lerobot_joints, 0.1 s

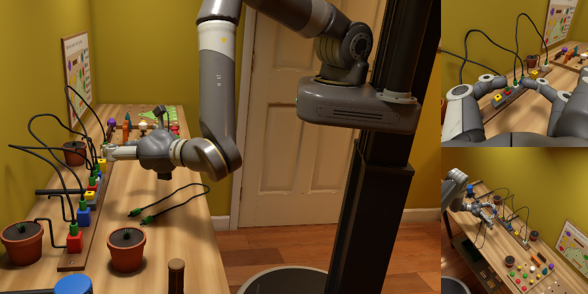R joints -37 63 23 109 105 -117 118, 573 310 162, 93 -32 -16, -34 -93 -11, 26, tips 0 -26 158, 30 124 157, 0 24 160, -30 124 158. Torso joints 831. Camera 190 1060 481, 17 -92 -35, -98 -20 6
{"j1.pos": -36.9, "j2.pos": 62.7, "j3.pos": 23.0, "j4.pos": 108.8, "j5.pos": 105.0, "j6.pos": -117.0, "j7.pos": 117.9, "grip.pos": 17, "thumb_x.pos": 0.0, "thumb_y.pos": -25.6, "thumb_z.pos": 157.6, "index_x.pos": 30.3, "index_y.pos": 124.5, "index_z.pos": 156.8, "middle_x.pos": 0.0, "middle_y.pos": 23.9, "middle_z.pos": 159.8, "ring_x.pos": -30.3, "ring_y.pos": 123.6, "ring_z.pos": 158.0, "t1.pos": 831.2}

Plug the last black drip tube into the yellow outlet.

{"j1.pos": -33.7, "j2.pos": 60.1, "j3.pos": 29.7, "j4.pos": 103.0, "j5.pos": 114.8, "j6.pos": -111.8, "j7.pos": 112.4, "grip.pos": 17, "thumb_x.pos": 0.0, "thumb_y.pos": -25.5, "thumb_z.pos": 157.6, "index_x.pos": 30.3, "index_y.pos": 124.2, "index_z.pos": 157.3, "middle_x.pos": 0.0, "middle_y.pos": 24.1, "middle_z.pos": 160.0, "ring_x.pos": -30.3, "ring_y.pos": 125.1, "ring_z.pos": 157.3, "t1.pos": 830.2}
